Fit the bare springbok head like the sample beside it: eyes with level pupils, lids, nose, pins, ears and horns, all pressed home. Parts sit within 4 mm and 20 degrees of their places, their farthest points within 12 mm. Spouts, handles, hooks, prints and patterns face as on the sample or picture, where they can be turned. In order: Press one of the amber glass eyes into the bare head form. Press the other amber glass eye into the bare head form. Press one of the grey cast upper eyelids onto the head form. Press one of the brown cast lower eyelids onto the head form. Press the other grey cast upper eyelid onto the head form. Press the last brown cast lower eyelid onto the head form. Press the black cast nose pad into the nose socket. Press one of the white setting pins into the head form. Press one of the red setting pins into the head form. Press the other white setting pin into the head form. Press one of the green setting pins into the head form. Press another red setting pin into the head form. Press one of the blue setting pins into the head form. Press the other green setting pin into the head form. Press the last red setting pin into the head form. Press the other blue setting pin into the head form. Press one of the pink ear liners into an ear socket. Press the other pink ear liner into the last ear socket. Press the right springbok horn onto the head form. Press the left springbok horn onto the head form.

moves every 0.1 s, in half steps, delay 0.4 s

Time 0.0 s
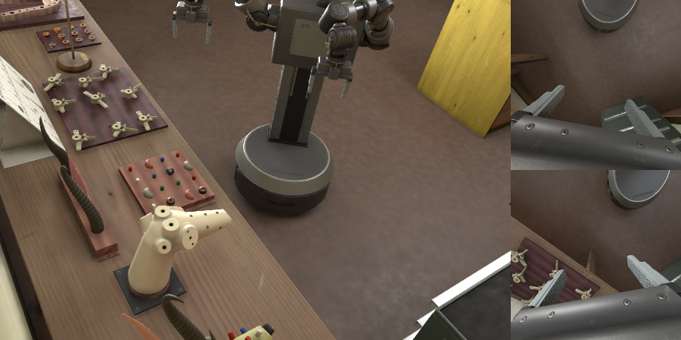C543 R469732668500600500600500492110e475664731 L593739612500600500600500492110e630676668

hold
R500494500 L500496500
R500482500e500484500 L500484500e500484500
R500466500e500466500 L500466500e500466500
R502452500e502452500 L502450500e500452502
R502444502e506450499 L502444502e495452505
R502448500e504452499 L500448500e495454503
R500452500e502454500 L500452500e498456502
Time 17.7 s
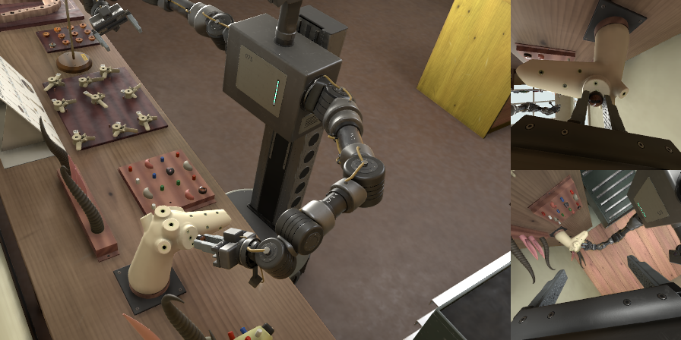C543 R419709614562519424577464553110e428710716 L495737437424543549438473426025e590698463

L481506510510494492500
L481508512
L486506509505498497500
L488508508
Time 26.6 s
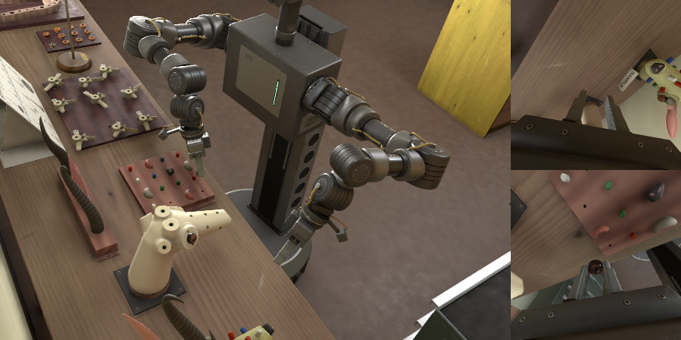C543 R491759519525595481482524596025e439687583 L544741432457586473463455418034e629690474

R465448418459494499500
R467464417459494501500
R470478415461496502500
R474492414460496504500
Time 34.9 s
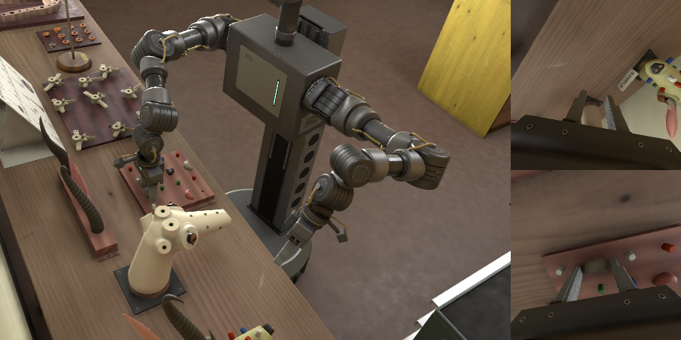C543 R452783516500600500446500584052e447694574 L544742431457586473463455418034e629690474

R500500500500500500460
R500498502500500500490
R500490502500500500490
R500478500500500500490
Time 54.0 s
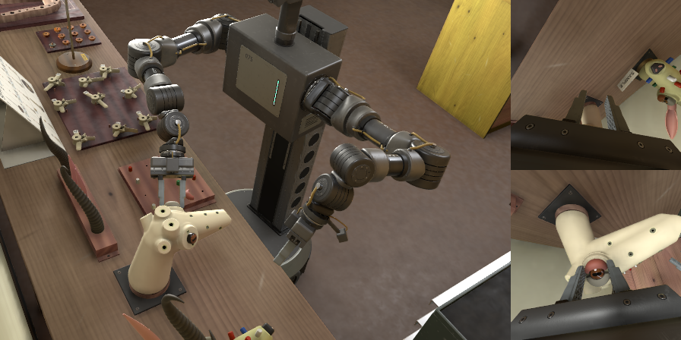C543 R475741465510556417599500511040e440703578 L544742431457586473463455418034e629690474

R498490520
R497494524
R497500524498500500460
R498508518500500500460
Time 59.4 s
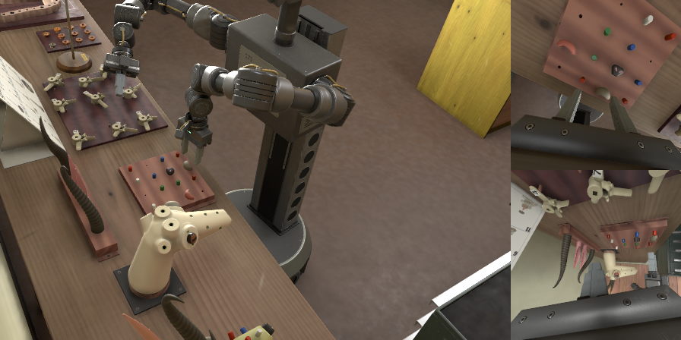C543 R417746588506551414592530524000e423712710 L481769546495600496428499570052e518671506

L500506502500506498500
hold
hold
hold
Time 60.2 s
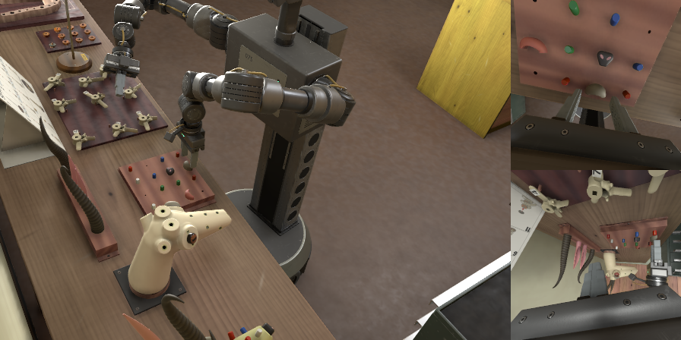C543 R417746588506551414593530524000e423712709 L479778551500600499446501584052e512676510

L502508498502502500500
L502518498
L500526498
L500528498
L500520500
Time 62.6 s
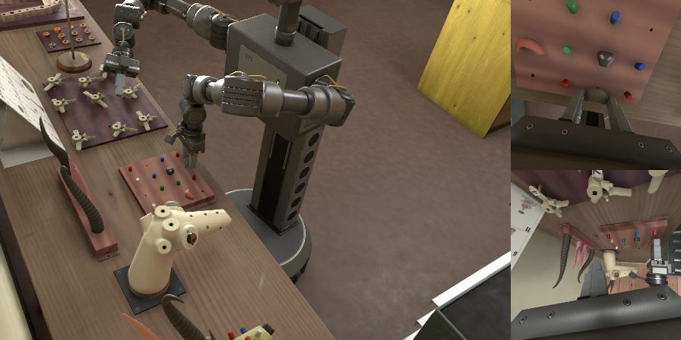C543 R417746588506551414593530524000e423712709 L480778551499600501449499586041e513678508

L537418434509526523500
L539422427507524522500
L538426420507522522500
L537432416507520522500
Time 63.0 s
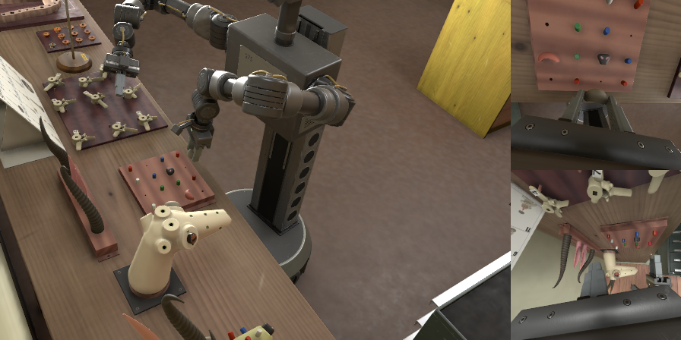C543 R417746588506551414593530524000e423712709 L482766546487599507460488591041e526669498

L536438410506520520500
L533442405504520519500e636516458
L530448402503518521500e625522470
L528452402503518521500
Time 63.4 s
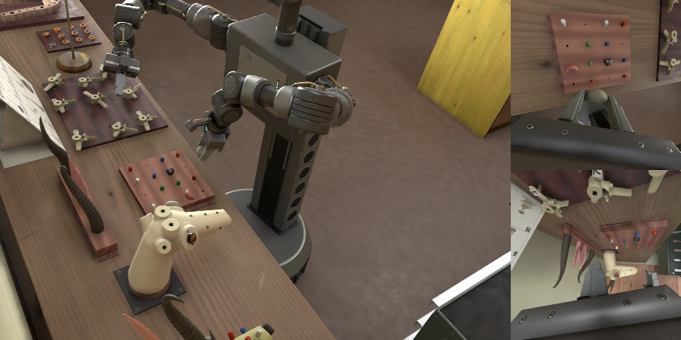C543 R417746588506551414593530524000e423712709 L491748530472594517481477595041e553664482

L525458397502518521500
L524462393502516521500
L518468389501516523500
L516474389501516523500
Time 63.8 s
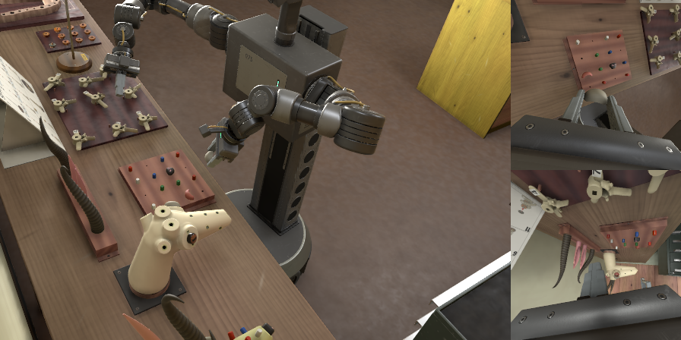C543 R417746588506551414592530524000e423712709 L497737511461589525497472596041e580668473

L510480388501516525500e542526497
L507484387499516524500
L501490385498516526500
L496498387498516528500
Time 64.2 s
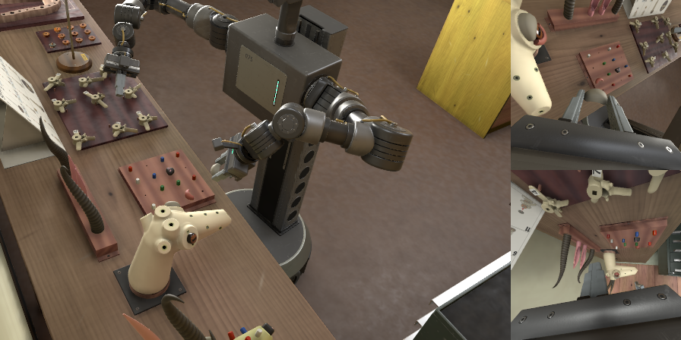C543 R417746588506551414592530524000e423712709 L502730490452582531513471595041e598675470

L491506385497516530500
L486510388497518532500
L478518397497518534500
L469522409496516536500
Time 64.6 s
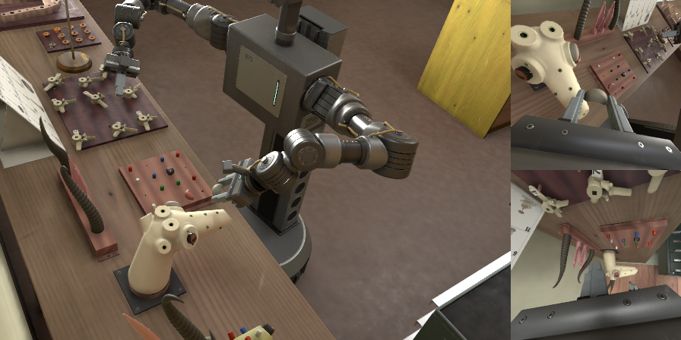C543 R417746588506551414593530524000e423712709 L503727470444574536526474593041e604680469

L466526431496514536500
L465524453495512534500
L472520477496510528500
L479514493497506522500
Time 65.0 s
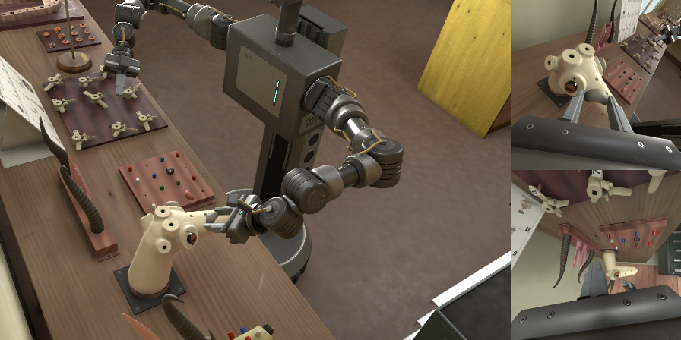C543 R417746588506551414592530524000e423712709 L500729446433559544544484588041e597685466

L487508501499504514500
L493502503498502508500
L498500502
hold
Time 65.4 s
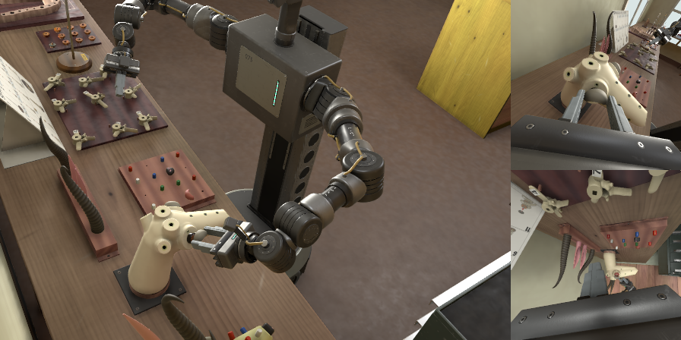C543 R417746587506551414593530524000e423712709 L494734438426546549553497585041e588695463

hold
hold
hold
hold
hold
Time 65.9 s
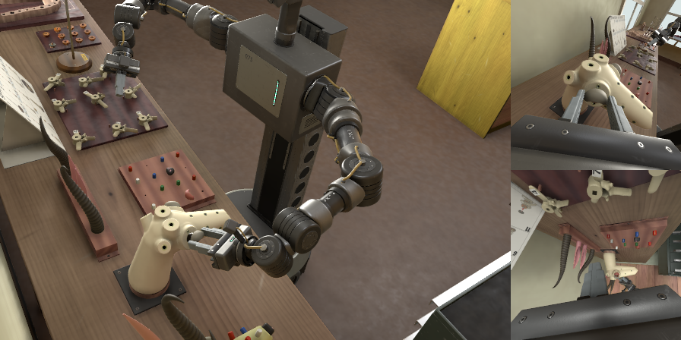C543 R417746588506551414593530524000e423712709 L492735438424542549554500584041e588698463

L492502507500498500500
L487504513500496498500
L487506513
L488506510
L488508510
L486508509
L488506510
L490504508498502500500
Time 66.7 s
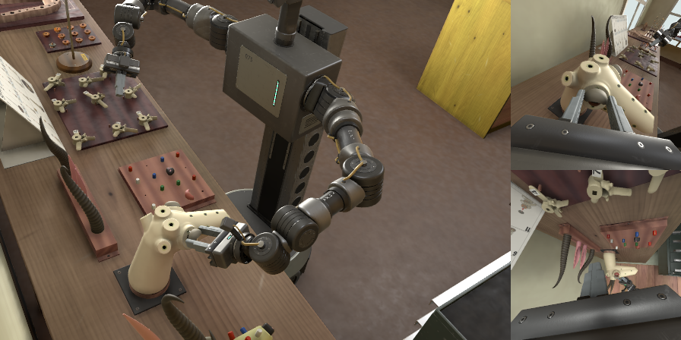C543 R417746588506551414593530524000e423712709 L491735440423543548553500585041e589698463

hold
L492504507
hold
hold
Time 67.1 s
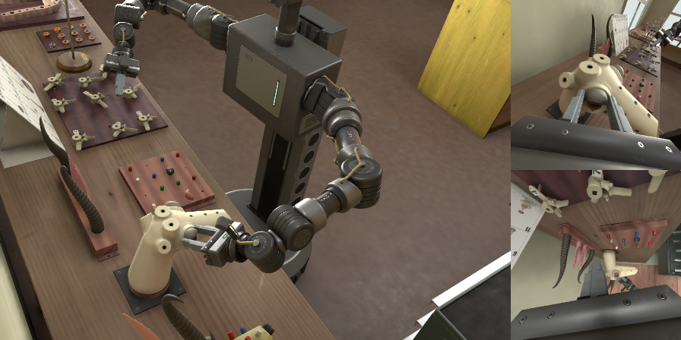C543 R417746588506551414592530524000e423712709 L488737441423543548553499585041e588699463

R498500502 L495502503
L500500502500500500510
L500500500500498500509
R498500500 L500500500
hold
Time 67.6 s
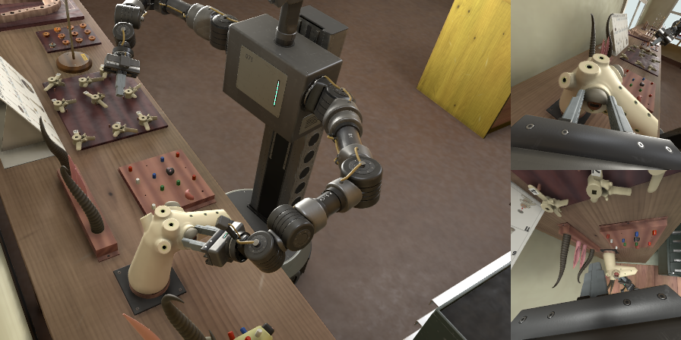C543 R418746587506551414592530524000e423712709 L488737441424543548553500585041e588699463

L504498499
L510494494
L514490491
L517484489
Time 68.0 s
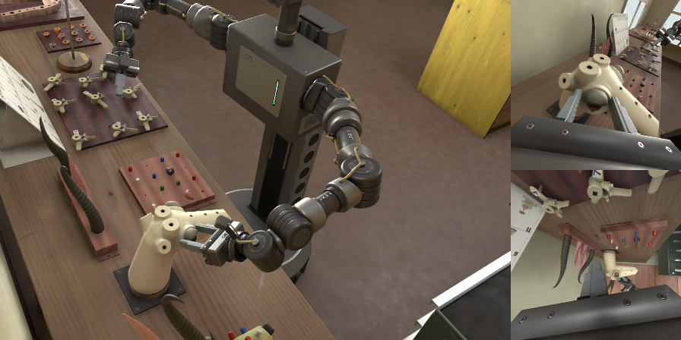C543 R417746588506551414593530524000e423712710 L488737441423543548553500585051e588699463

L512482492500502500460
L505482497500502500460
L498484502500500500464
L495490503
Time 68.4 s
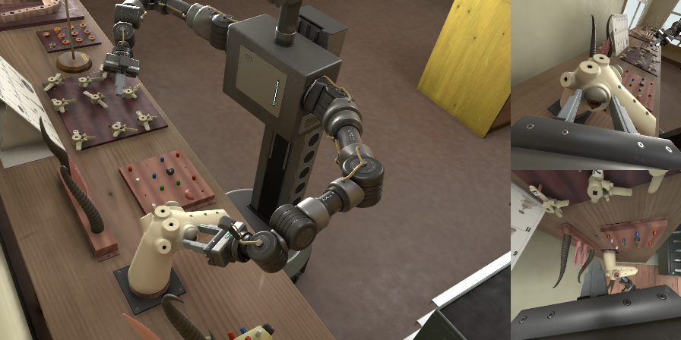C543 R417746588506551414593530524000e423712709 L490736440423543547553500585050e589699463

L495496503
L495500503
L493504505
L490508510502502500500
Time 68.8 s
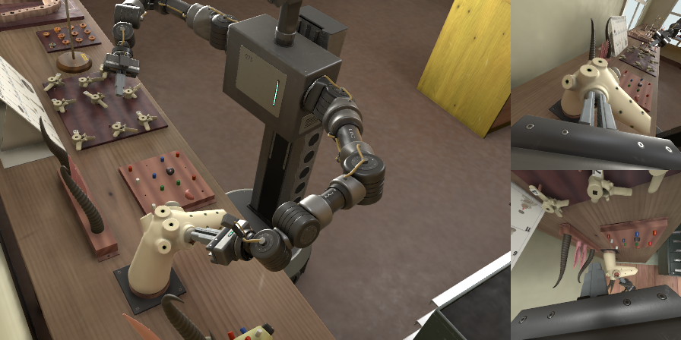C543 R417746588506551414593530524000e423712709 L491732439423543548553500585000e589697463

L486510517
L479514522500504500500
L474516525
R495504505 L472516525500504498500
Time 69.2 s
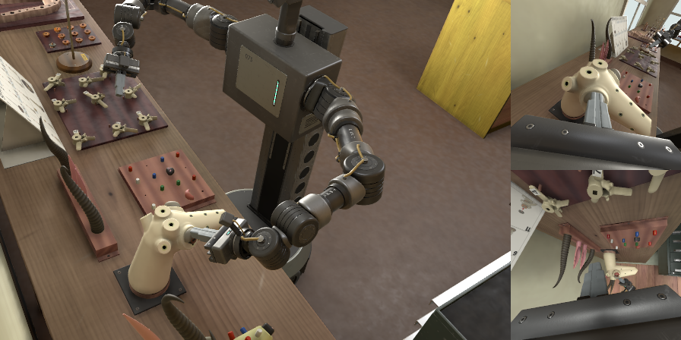C543 R417746587506551414592530524000e423712709 L490732440423543548553500585000e589697463

L472514525
L470510524
R491504504
hold
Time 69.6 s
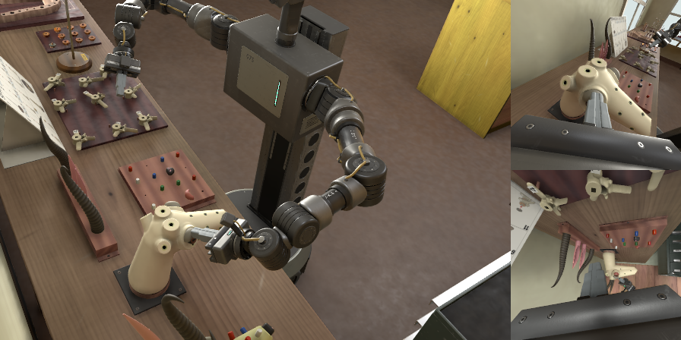C543 R418745587506551414592530524000e423712709 L491733441423543548553501585000e589697463

hold
hold
L477508520
L487504513
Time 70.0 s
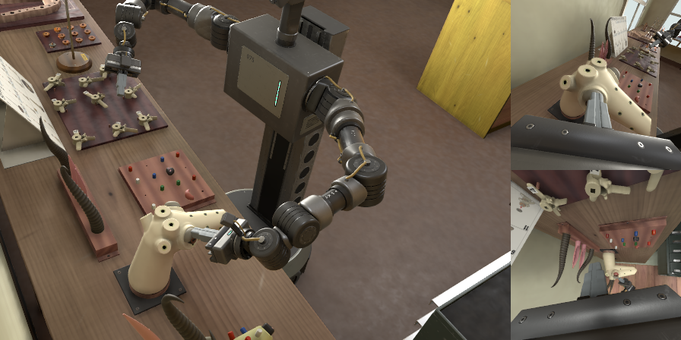C543 R418745587506551414592530524000e423712709 L491733441423543548553500585000e589697463

R491504502 L503494505503502497500
R496502501 L519486496502500492500
R498500498 L539484500504494482500
R503498497 L557482509505488470540
R505498495 L563488532506486464540
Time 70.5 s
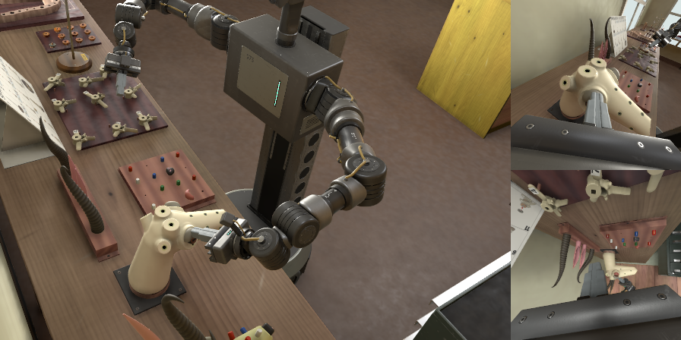C543 R418745588506551414592530524000e423712710 L490733441424543548554500584000e589697463

L560494554504484462540
L553504577504484462540
L547510592502482462535
R500500502 L538516605502482464500
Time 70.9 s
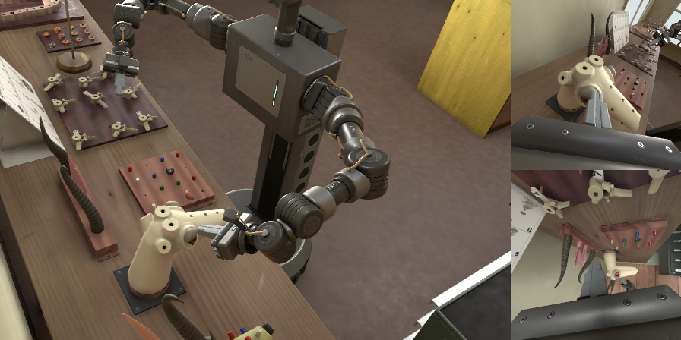C543 R417746588505551414593530523000e423712710 L496730441427550547550492586000e592691464

R499500504 L527522608501482466500
L514528612501480466500e513484507
L506534612501480467500e493480505
L494540611499478467500e469474501
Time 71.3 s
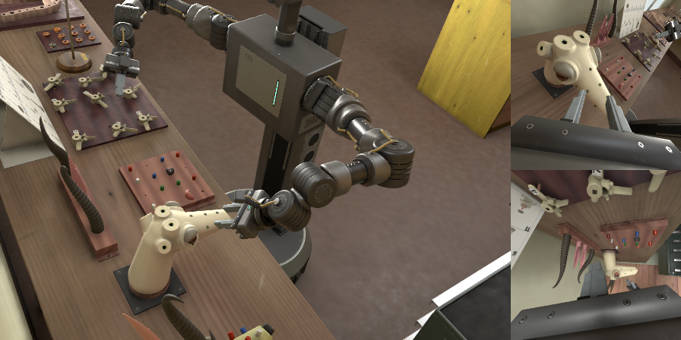C543 R417746587506551414593530524000e423712709 L507731455437567540535478591045e605685468

L485546605499478469500e443472500
L474550599499478469500e416466498
L464556597498476471500e391466501
L454560588496476471500e368468506
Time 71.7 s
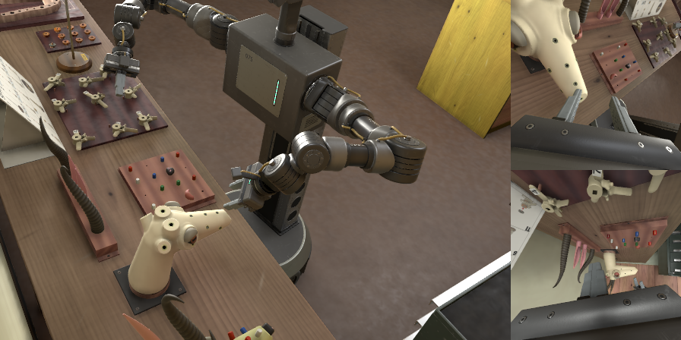C543 R417746587506551414592530524000e423712709 L511735474448578533519472594051e609682469

L445566580494474472500e349474516
L439568571492474472500e338482528
L437570562492472472500e338494538
L437572552492472472500e340506549
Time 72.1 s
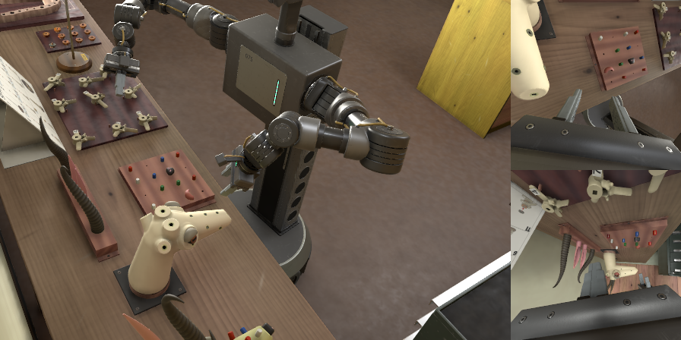C543 R417746587506551414592530524000e423712709 L507746497463589524496472596051e594676469

L442572540490472473500e351516555
L451568528489472475500e371522555
L459560518488474479500
L475546509489478483500
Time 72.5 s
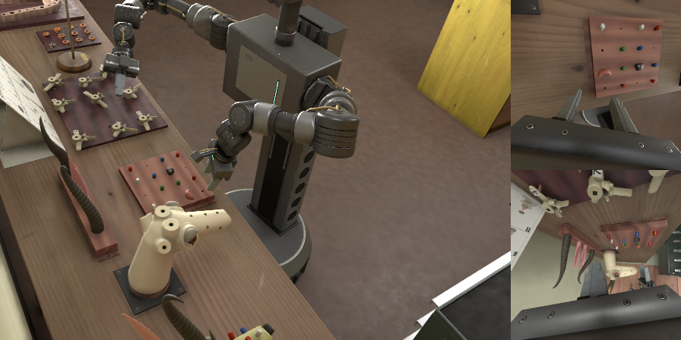C543 R417746588506551414593530524000e423712709 L495759511478596514474480594051e563672474

L487534505490484488500
L496518501493490492500
L500508500
L502502498500498498500
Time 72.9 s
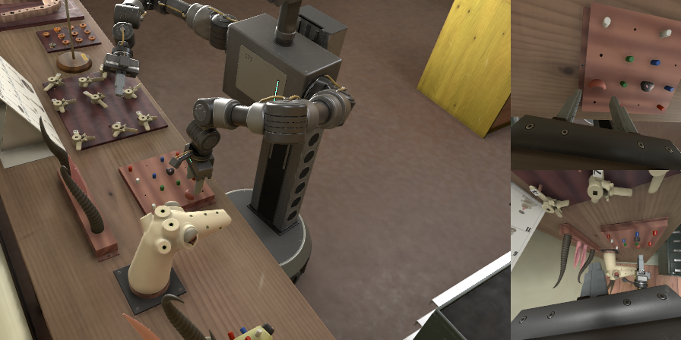C543 R417746588506551414593530524000e423712709 L485772517493600505454493588051e537676484

hold
L500500498500500500500
hold
hold
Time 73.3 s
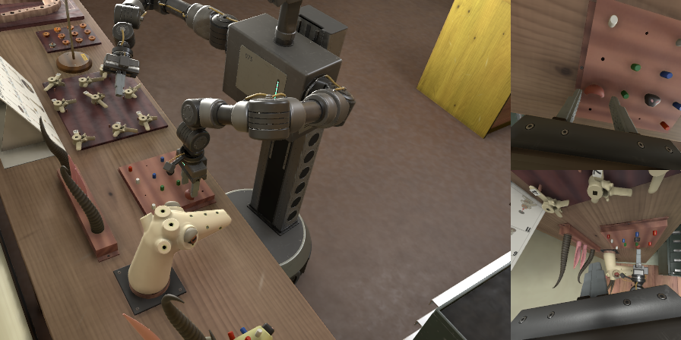C543 R417746588506551414593530524000e423712709 L483777518500600500446500584051e529679489

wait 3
L502508500
L502518500
L502528500
L502528500
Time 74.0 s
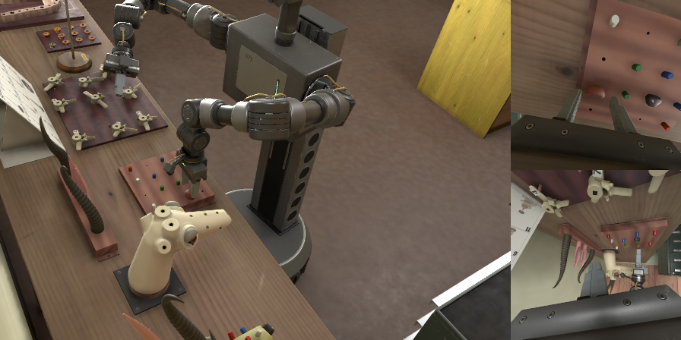C543 R417746588506551414593530524000e423712709 L483777518500600500446500584051e529679489

L502522500
L500512500
hold
hold
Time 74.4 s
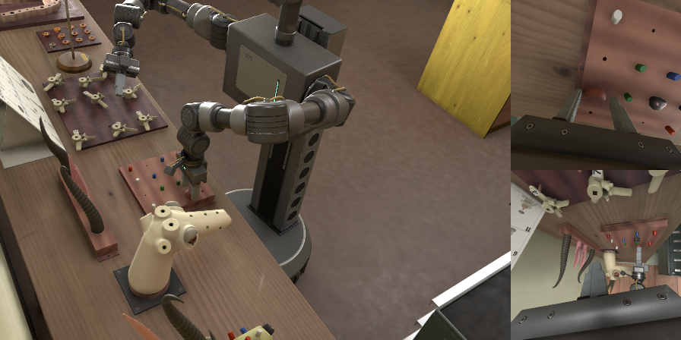C543 R417746588506551414593530524000e423712709 L483781518500600500446500584051e529681488

hold
L500500500500502500460
L502500500500502500460
L502500500500500500460
L500500500500500500490
L500494500500500500490
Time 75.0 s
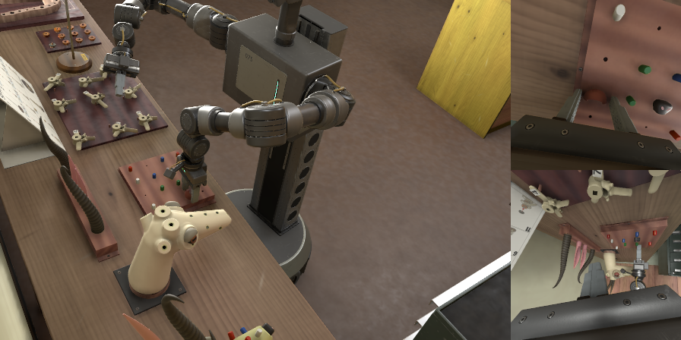C543 R417746588506551414593530524000e423712709 L483783518500600500446500584051e528683488

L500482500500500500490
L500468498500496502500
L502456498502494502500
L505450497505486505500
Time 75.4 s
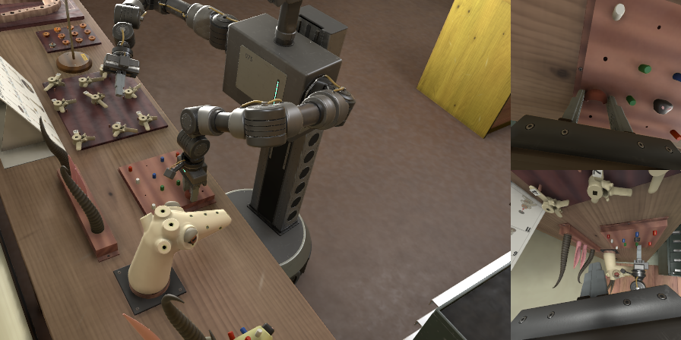C543 R417746588506551414593530524000e423712709 L483783518500600500447500585041e528683488

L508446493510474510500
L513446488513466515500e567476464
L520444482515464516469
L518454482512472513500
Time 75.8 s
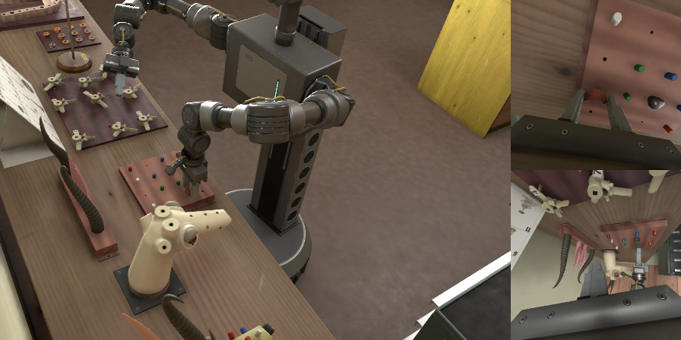C543 R417746588506551414593530524000e423712709 L483778518499600500445499584042e530680488

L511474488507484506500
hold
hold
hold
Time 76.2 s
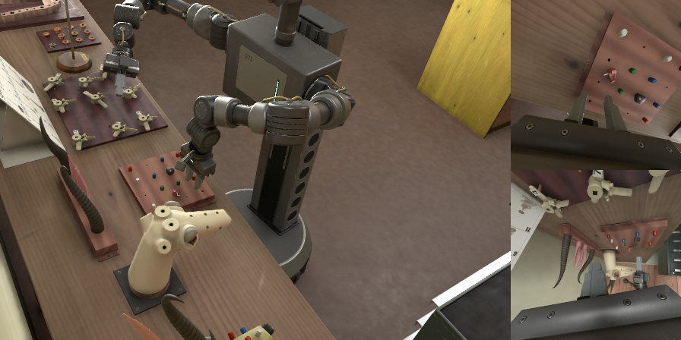C543 R417746588506551414593530524000e423712709 L486767516489599507430488571031e542675482

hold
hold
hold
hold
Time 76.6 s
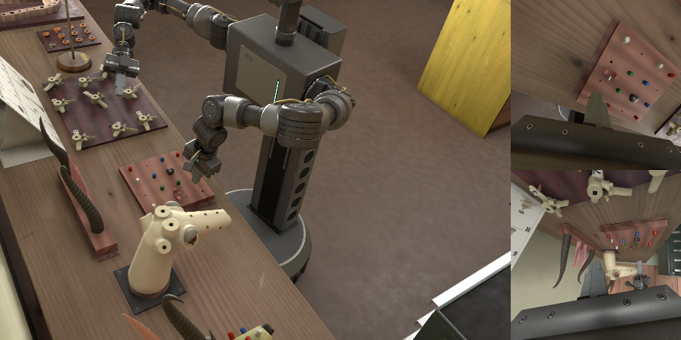C543 R417746588506551414593530524000e423712709 L487764514486599509426484565000e547674479

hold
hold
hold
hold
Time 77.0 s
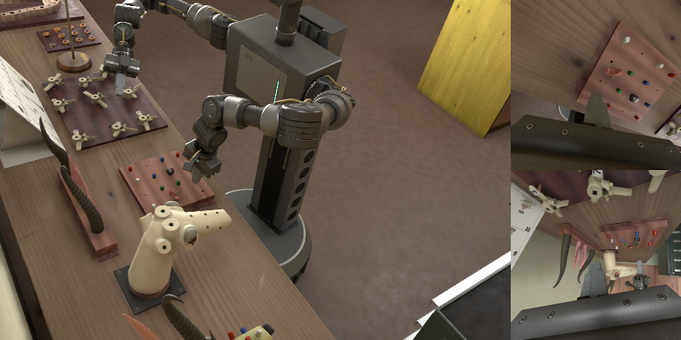C543 R417746588506551414592530524000e423712709 L487764514486599509426484565000e547674479

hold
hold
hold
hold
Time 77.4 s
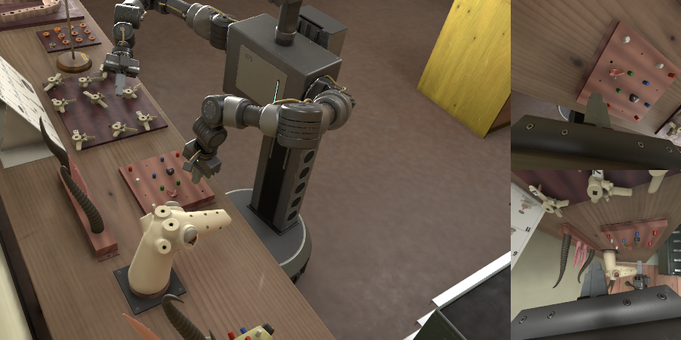C543 R417746588506551414592530524000e423712709 L487764514486599509426484565000e547674479

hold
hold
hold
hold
